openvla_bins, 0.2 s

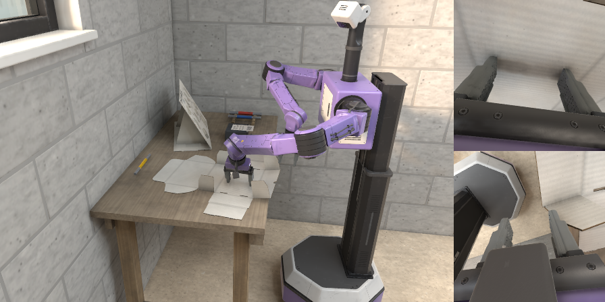R 268 46 1644, -9 89 45, -95 -21 22, 55. L 55 125 1571, 10 71 70, -96 -13 26, 88. Base. Camera 801, 0 -90 -43

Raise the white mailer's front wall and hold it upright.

116 118 127 129 126 132 149 128 128 128 128 128 128 239 128 128 128
